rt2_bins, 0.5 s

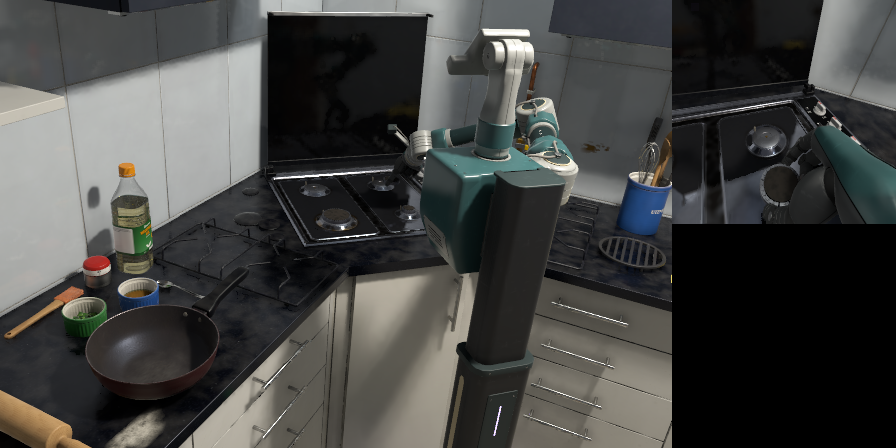R 698 -78 985, 31 38 -87, 77 -64 0, 31, tips 15 14 124, 15 76 125, 6 45 63, -10 43 56, -22 42 51. Base. Camera -1022 697 1751, 85 -29 -45, -30 -95 6

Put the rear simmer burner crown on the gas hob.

0 191 83 108 127 127 123 212 128 128 128 128 128 128 128 128 128 128 128 128 128 128 128 128 128 128
